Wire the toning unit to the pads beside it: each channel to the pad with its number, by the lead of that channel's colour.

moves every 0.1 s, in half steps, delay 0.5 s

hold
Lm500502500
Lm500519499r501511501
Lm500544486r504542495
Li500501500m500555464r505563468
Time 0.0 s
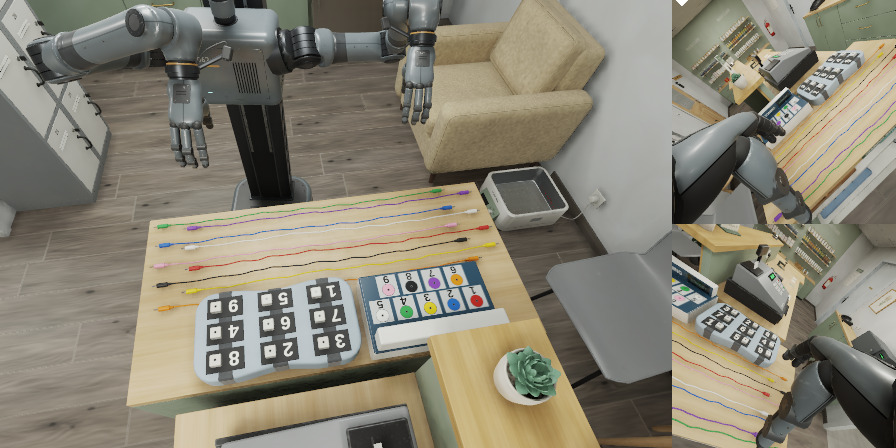C557 R430648401501600500500500400096t517487622i529606624m506607625r482607621e346627442 L550654443501600499501501600096t517513622i529394623m506393625r482393621e550669532

Lm500541458r504551450
Lm500518470r501523457
hold
Lm500501494r500501493
Lm500500495r500499495
Rm500498500
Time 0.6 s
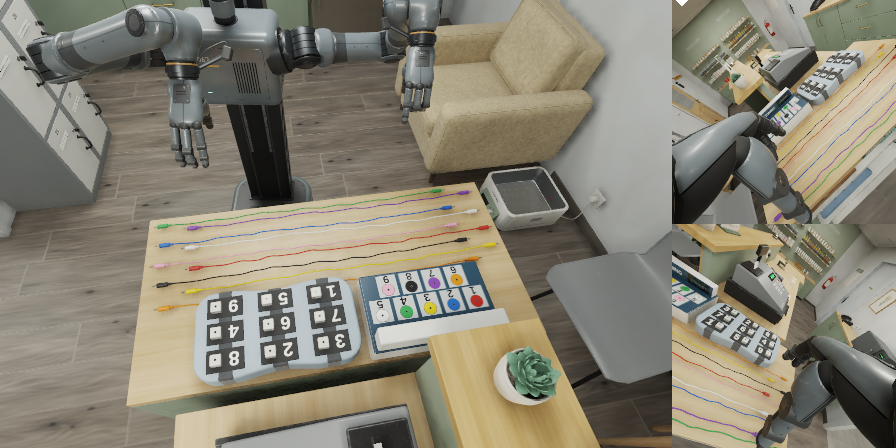C557 R430648401501600500500500400096t517487622i529606624m506607625r482607621e346627442 L550654443501600499501501600075t517513622i529395624m506447600r487450603e550669532

Rm500481499r501490501
Rm500456486r504458495
Ri500499500m500445464r505437468
Rm500459458r503449449
Rm500482470r501478455
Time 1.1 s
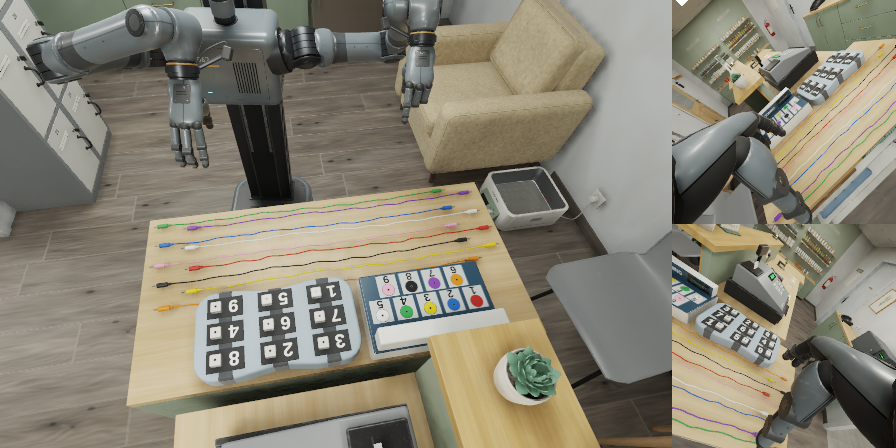C557 R430648401501600500500500400096t517487622i529606624m506607625r482607621e346627442 L550654443501600499501501600071t517513622i529395624m506456576r487460568e550669532

Rr500497477
Rm500498494r500500492
Rm500500495r500500497
R500496500 L500496500
R500486500e500486500 L500486500e500486500
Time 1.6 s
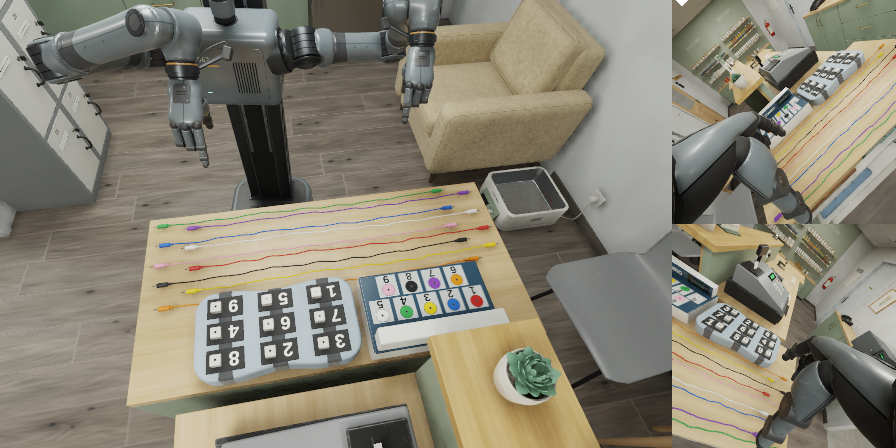C557 R430648401501600500500500400071t517487622i529605624m506546586r487540581e346627442 L550654443501600499501501600071t517513622i529395624m506456575r487460567e550669532

R500474500e500472500 L500472500e498472501
R498462501e500462500 L498462501e500462500
R498452501e501458502 L498454501e501458497
R500450500e503456501 L500452500e502456496
R500456500e502458499 L500454500e501458497
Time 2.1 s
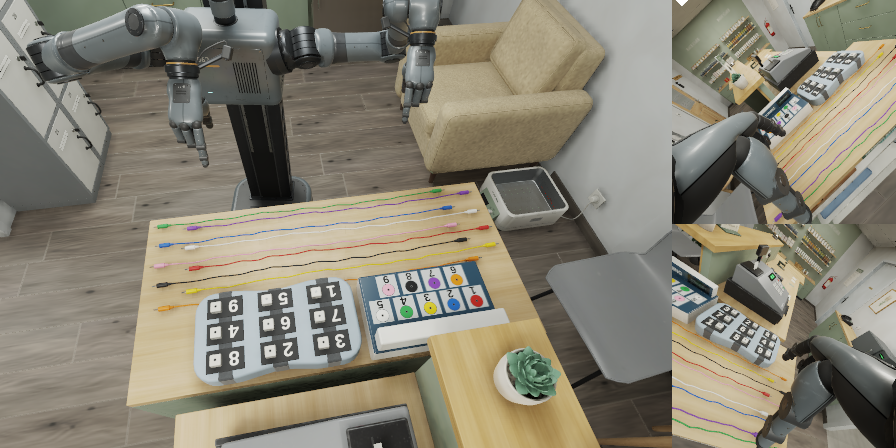C557 R430648401501600500500500400071t517487622i529605624m506544575r487540567e346627442 L550654443501600499501501600071t517513622i529395624m506456575r487460567e550669532

R500460500e500458500 L500458500e500458500
R500460500e500458500 L500460500e498460501
R498456501e500458500 L498458501e500458500
R498456501e500458500 L498456501e500458500
R500458500e500458500 L500458500e500458500
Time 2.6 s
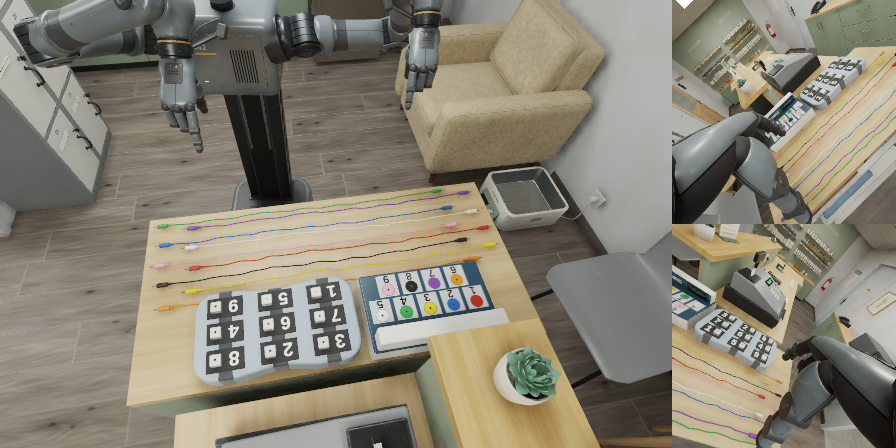C557 R430636401501600500500500400071t517487622i529605624m506544575r487540567e346617442 L550642443501600499501501600071t517513622i529395624m506456575r487460567e551659531

R500458500e500458500 L500458500e500458500
R500460500e500460500 L500460500e499460503
R500460500e500460500 L500460500e500460500
R500462500e500460500 L500462500e500462500
R500470500e497464499 L500468500e498466504
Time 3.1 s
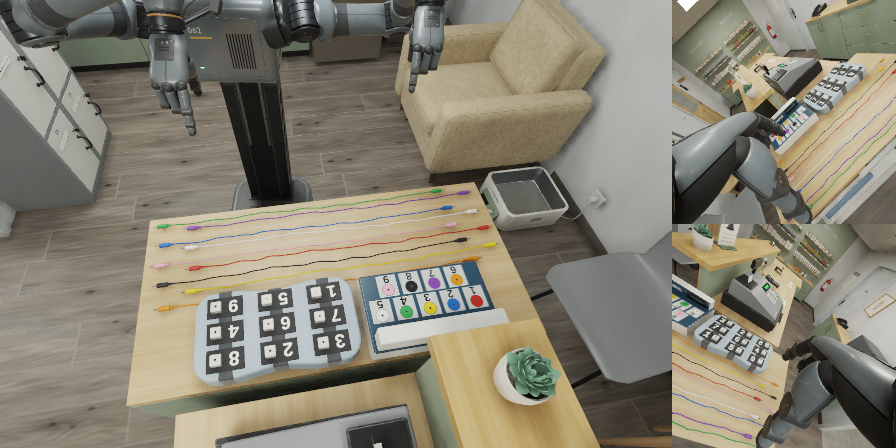C557 R430624401501600500500500400071t517487622i529605624m506544575r487540567e346605442 L550630443501600499501501600071t517513622i529395624m506456575r487460567e551647531

R500482500e497476499 L500482500e497476507
hold
hold
R500500500
hold
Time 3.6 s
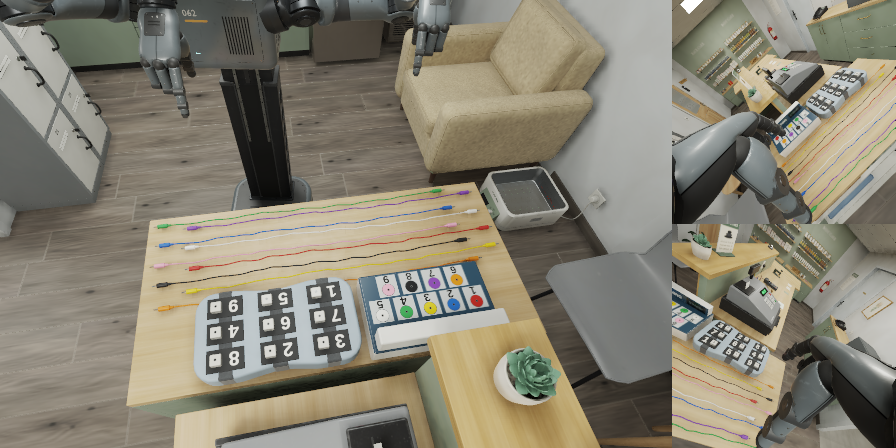C557 R430613401501600500500500400071t517487622i529605624m506544575r487540567e346594442 L550619443501600499501501600071t517513622i529395624m506456575r487460567e551636531

hold
B500500501
B499500507
B497500517
B496500528
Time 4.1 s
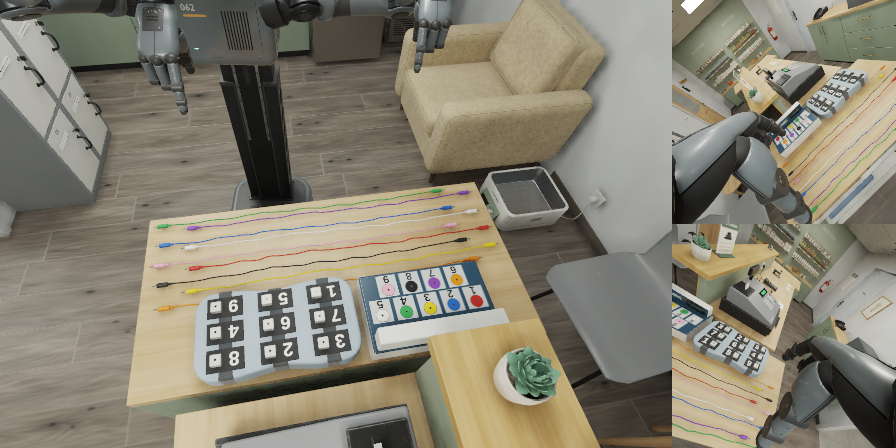C557 R430612400501600501500501400071t517487622i529605624m506544575r487540567e346591442 L550618443501600499501501600071t517513622i529395623m506456575r487460567e550633532

R503498505 L503500508 B495500537
B493500545
R504498502 B491500553
B491499560
L499498503 B490499566
B489499571
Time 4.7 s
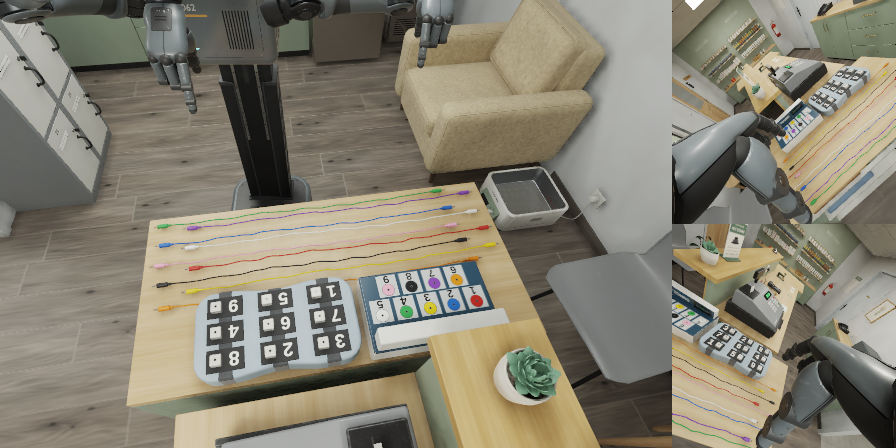C557 R435612402501600501504501400071t517487622i529605624m506544575r487540567e350591440 L553618449501600500496500600071t517513622i529395623m506456575r487460567e550632538

R501500502 B488499575
B488499579
L499498503 B487499580
B487499580
B488499579
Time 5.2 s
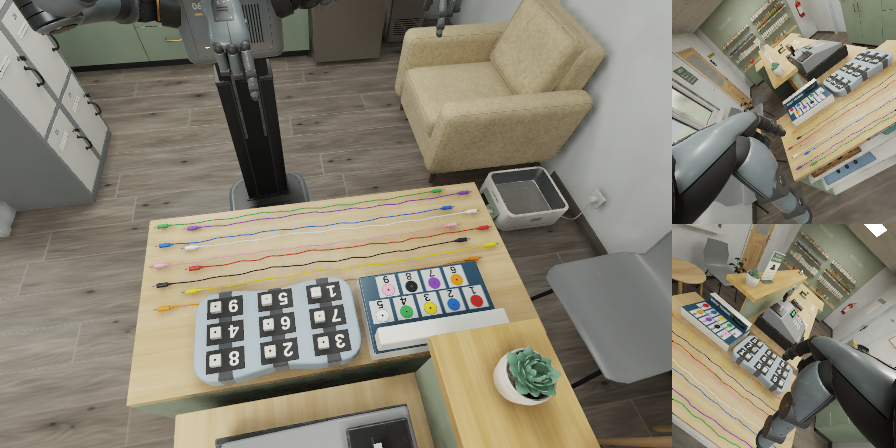C557 R461612411501600501525501403071t517487622i529605624m506544575r487540567e369591430 L566618483501600500476501597071t517513622i529395623m506456575r487460567e544633569

B488499578
B488499574
B489499570
B490499564
L499500498 B491499558
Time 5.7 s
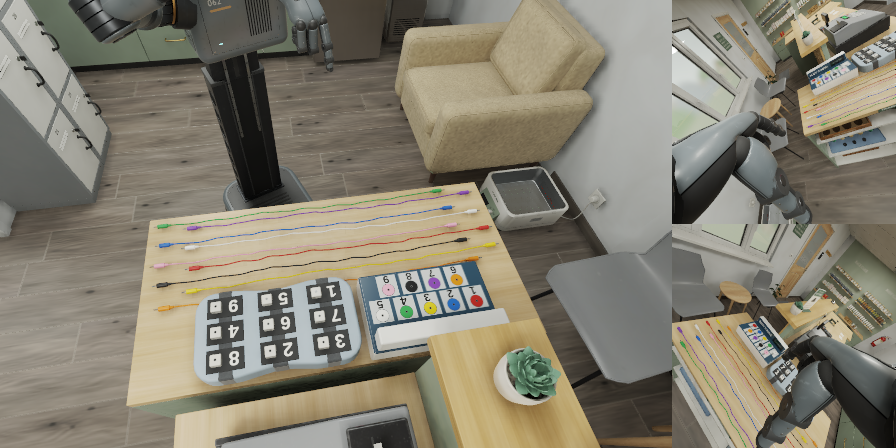C557 R493612434500600501552501415071t517487622i529605624m506544575r487540567e399591425 L572618533501600500448501586071t517513622i529395623m506456575r487460567e526633608

R498500497 B492499550
R498500497 B494499541
B495499533
R499500496 L501498494 B496499525
B497500515
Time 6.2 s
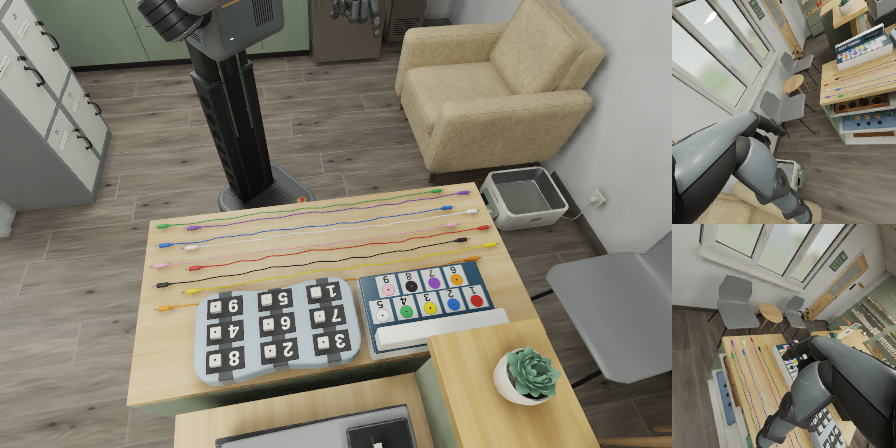C557 R515612462500600501574500433071t517487622i529605624m506544575r487540567e427591427 L563618580501600500427501568071t517513622i529395623m506456575r487460567e498633639

R498500497 L501500497 B500500506
B507500505
L501500494 B519500512
B532500523
R514506496 L511504495 B543501533
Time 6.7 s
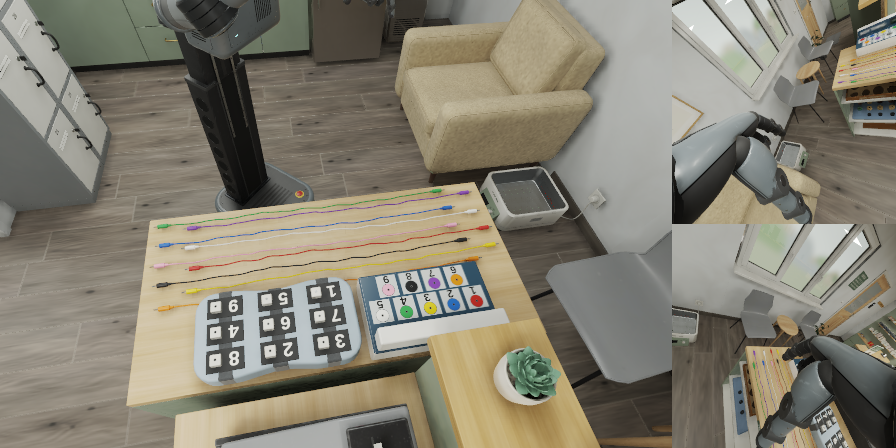C557 R523612480500600501583500445071t517487622i529605624m506544575r487540567e442591432 L553618603501600500417501556071t517513622i529395623m506456575r487460567e480633652

B552502539
B558502542
R504500502 B561502541
B561503542
B557503540
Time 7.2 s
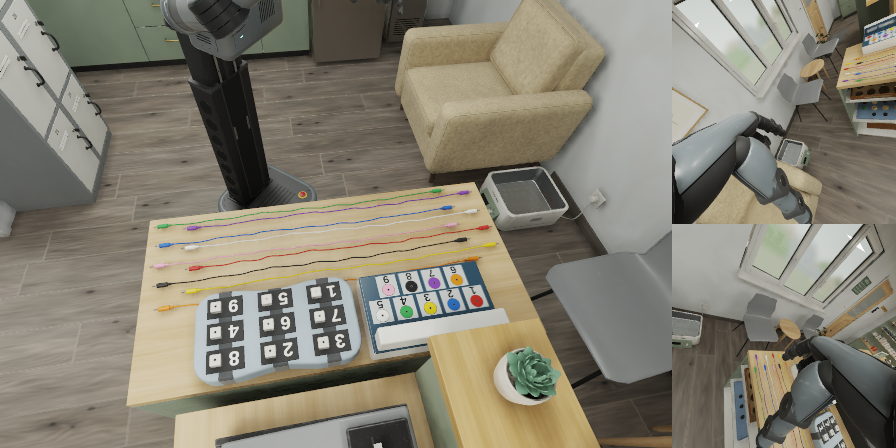C557 R529611480501600501585500448071t517487622i529605624m506544575r487540567e452591429 L556617604502600500415501553071t517513622i529395623m506456575r487460567e482633650

B551502534
B542502526
B530501520
B518501512
R486494500 L488496500 B506501501
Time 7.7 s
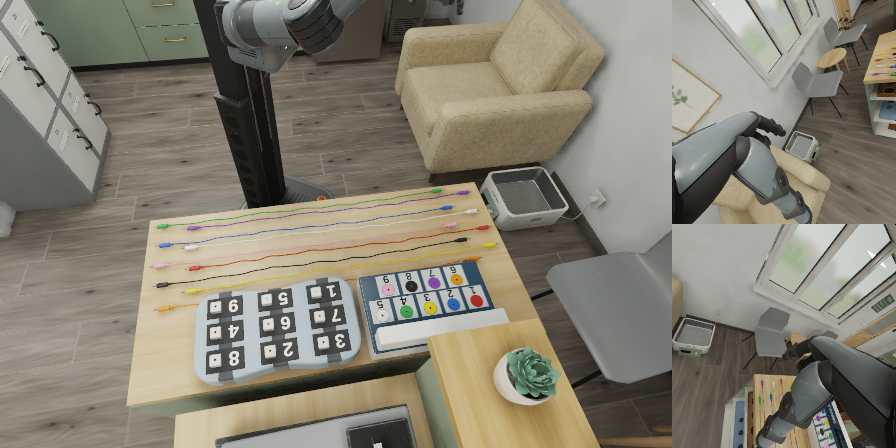C557 R568612482500600501592501461071t517487622i529605624m506544575r487540567e497591420 L575618609501600500408501540071t517513622i529395623m506456575r487460567e493633644

B501501492
B501501483
B503501473
R508504495 L509502496 B505500464
B506500457
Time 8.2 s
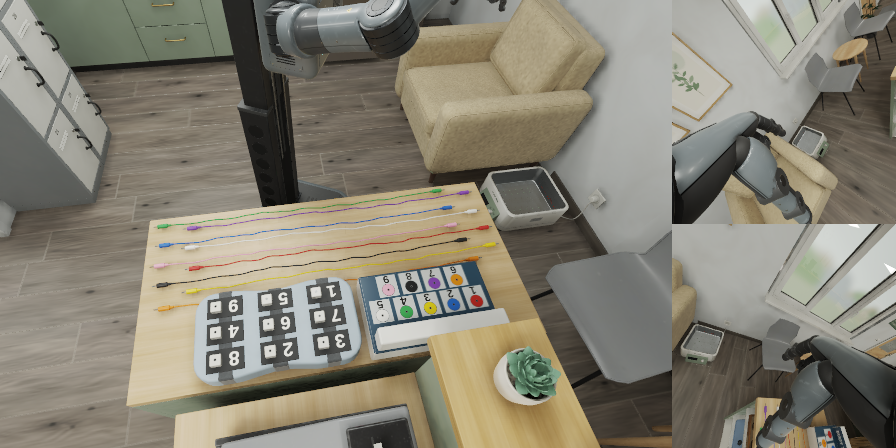C557 R592613487499600501595501470071t517487622i529605624m506544575r487540567e526591418 L587618613500600500405500530071t517513622i529395623m506456575r487460567e501633640

L504498495 B507500451
B508500444
L494498499 B509500437
R496498498 B510500431
B510500426
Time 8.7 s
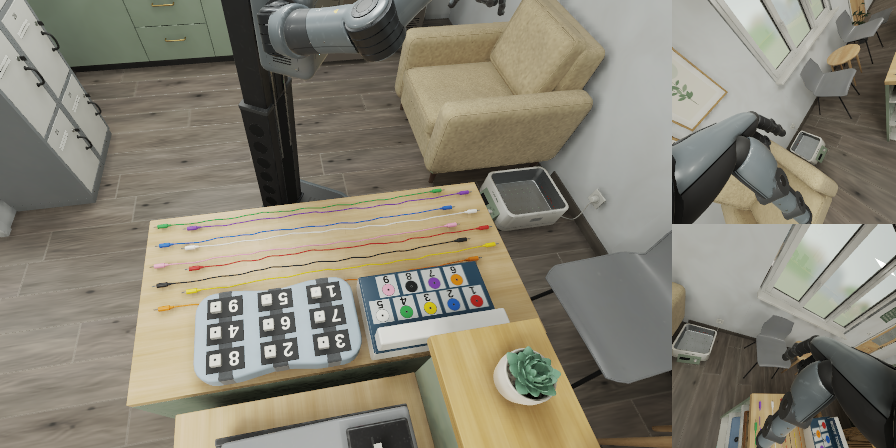C557 R588612478500600501593500463071t517487622i529605624m506544575r487540567e520591414 L593618605501600500407501537071t517513622i529395623m506456575r487460567e511633637

L502500496 B511500421
B512500419
B512500418
B511500416
B511499416
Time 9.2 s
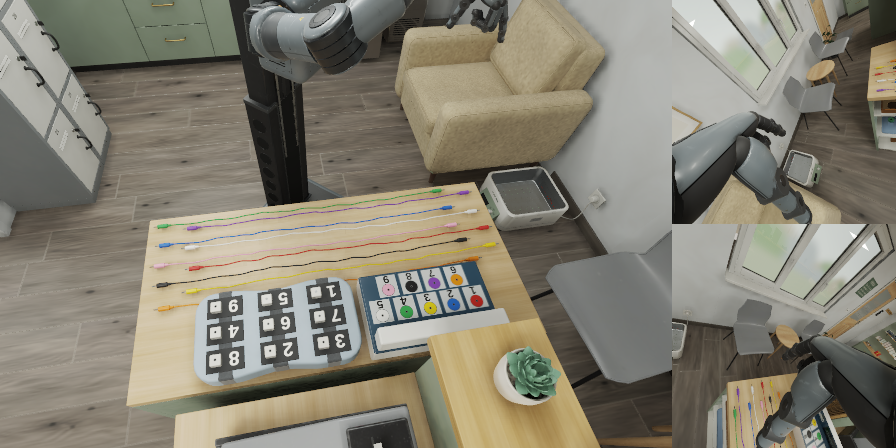C557 R581612451500600501583500444071t517487622i529605624m506544575r487540567e499591403 L612618574501600500417501556071t517513622i529395623m506456575r487460567e539632623

B512499418
B512500421
B511500425
B510500429
B509500434
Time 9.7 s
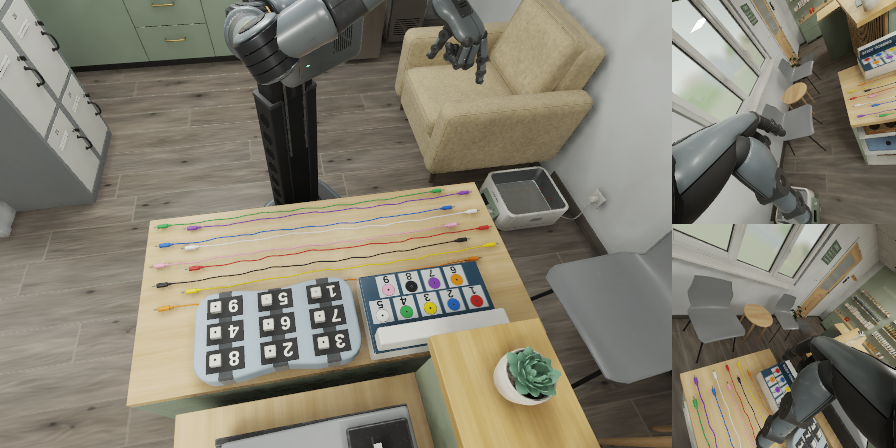C557 R561612418500600501563501422071t517487622i529605624m506544575r487540567e469591397 L628618525501600500438501578071t517513622i529395623m506456575r487460567e573632595

B508500441
B508500448
R501500502 B507500456
L501500502 B505500465
L502500503 B504500474
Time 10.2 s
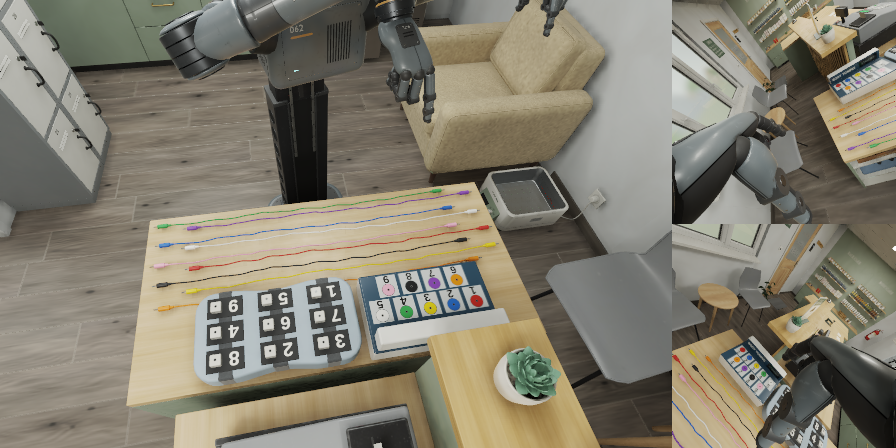C557 R533612393500600501538501407071t517487622i529605624m506544575r487540567e439591399 L628618477501600500463500593071t517513622i529395623m506456575r487460567e595632560

R502498503 B503500483
R503498505 L502500506 B502500493
hold
hold
hold
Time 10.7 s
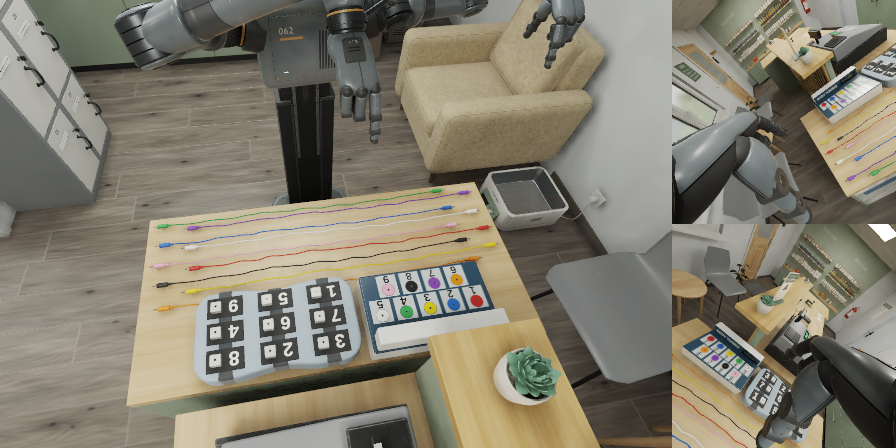C557 R512612382501600501520501402071t517487622i529605624m506544575r487540567e421591406 L621618447501600500481500598071t517513622i529395623m506456575r487460567e604632534

hold
hold
hold
L500502500
L505510497500496500500
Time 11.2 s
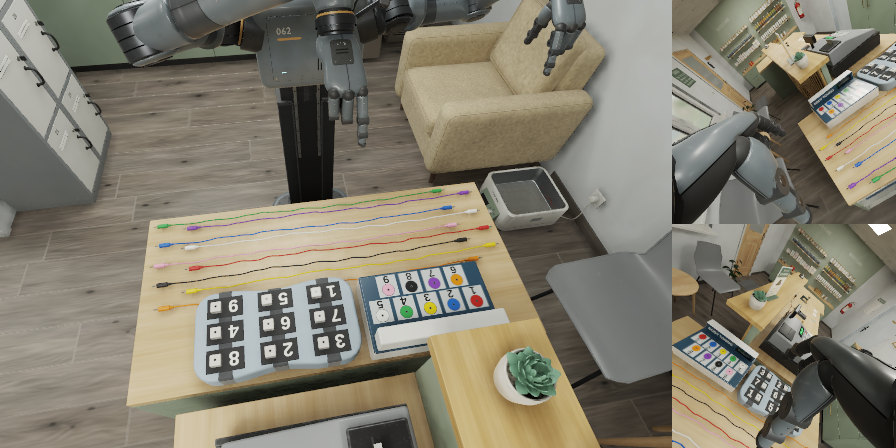C557 R509612380501600501517500401071t517487622i529605624m506544575r487540567e418591407 L619618442501600500484501599071t517513622i529395623m506456575r487460567e605633530

L513522494503492501500
L518536491506488501500
L522552486506486501500e497514502
L525566484506482501500e495520503
L526578485506480498500e491522508
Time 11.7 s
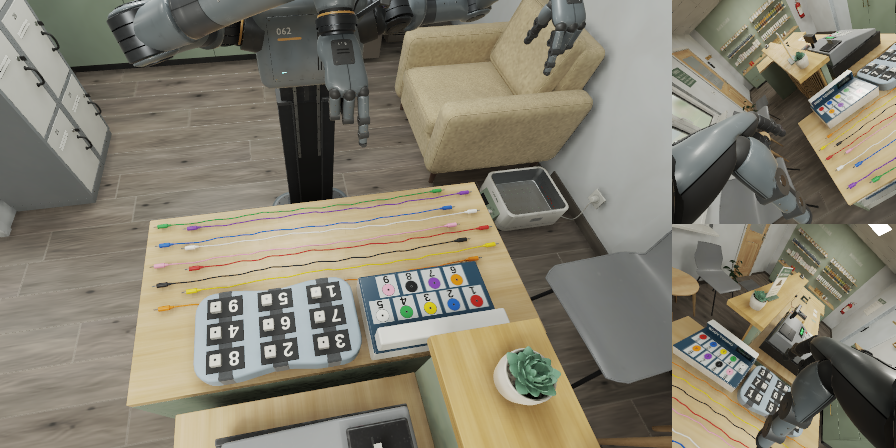C557 R509612380501600501517500401071t517487622i529605624m506544575r487540567e419591407 L620618443501600499484501599071t517513622i529395623m506456575r487460567e605633530

L527592487508478497500e489524509
L524604489508478497500e485528514
L518616491509478496500e483530518
L508626495508480495500e480530518
L502628499506484491500e475536521
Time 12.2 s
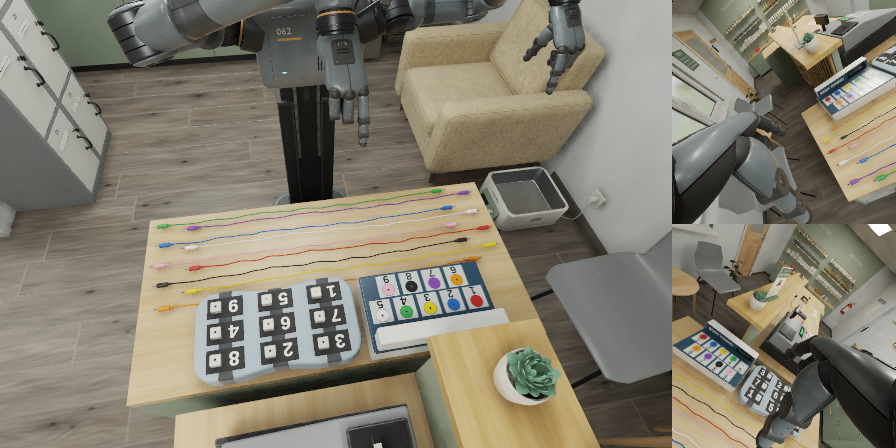C557 R509612380501600501517500401071t517487622i529605624m506544575r487540567e419591407 L625630440499600504472496596071t517513622i529395623m506456575r487460567e604635531

L499622503507486486500e475540514
L501610504510490479500e477546505
L502592503511496474500e477550498
L500574500512500471500e477554494
L492562495511502469500e478552488
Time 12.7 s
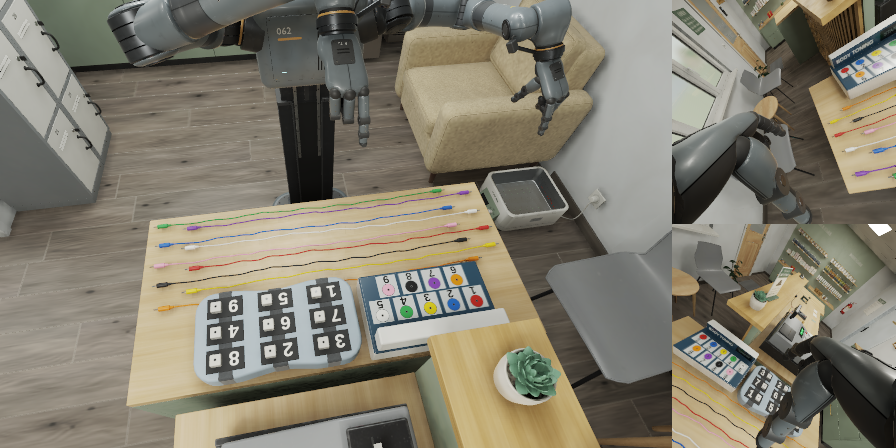C557 R509612380501600501517500401071t517487622i529605624m506544575r487540567e419591407 L631659437500599512453490587071t517513622i529395623m506456575r487460567e600643535

L482554488511504469500e477552484
L471544481508508468500e475550483
L460534476505510468500e473548484
L453526471502510470500e474544481
L448518467501512473500e475540480
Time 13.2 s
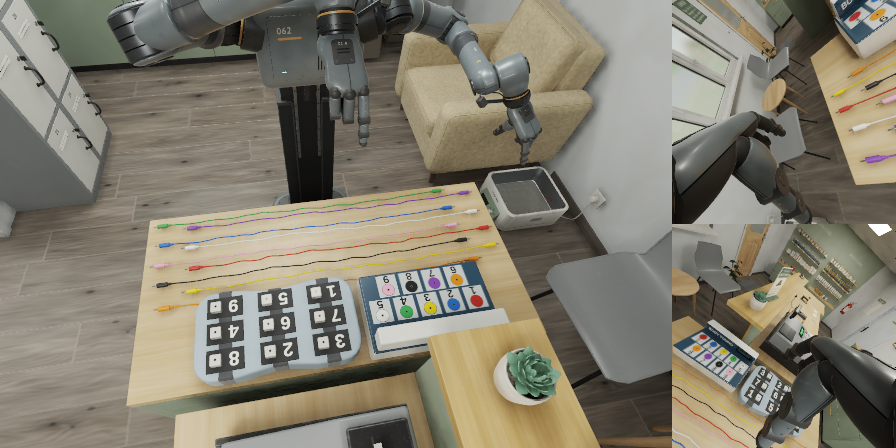C557 R509612380501600501517500401071t517487622i529605624m506544575r487540567e419591407 L632687438519596521444492583071t517513622i529395623m506456575r487460567e594655536

L442510466500514474500e475538480
L438500467498514475500e476534482
L436494468496514476500e476530482
L440492470494512480500e479526483
L445490474494512483500e481522486
